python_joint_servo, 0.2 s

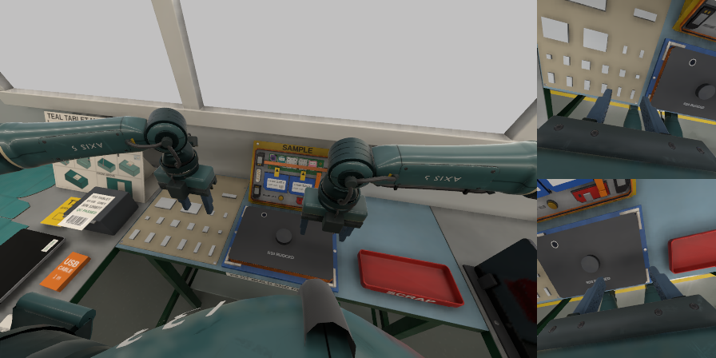R joints 93 27 -99 115 -94 81 -91, 374 -52 869, 6 1 -100, 1 -100 -1, 76. L joints 90 64 -94 124 -92 87 -120, 374 250 883, 0 0 -100, 0 -100 0, 50. Torso joints 333. Base. Head 12 43. Camera 110 17 1265, 71 15 -69, 21 -98 0
right.servo_j([1.628, 0.464, -1.734, 2.016, -1.640, 1.417, -1.595])
right.gripper.move(0.076)
left.servo_j([1.578, 1.116, -1.638, 2.157, -1.604, 1.513, -2.102])
left.gripper.move(0.050)
torso.move(0.333)
base.move(0.000, 0.000, 0.000)
head.move(0.209, 0.758)

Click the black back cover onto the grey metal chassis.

right.servo_j([1.652, 0.612, -1.731, 2.110, -1.602, 1.437, -1.655])
right.gripper.move(0.080)
left.servo_j([1.580, 1.115, -1.651, 2.155, -1.610, 1.503, -2.102])
torso.move(0.336)
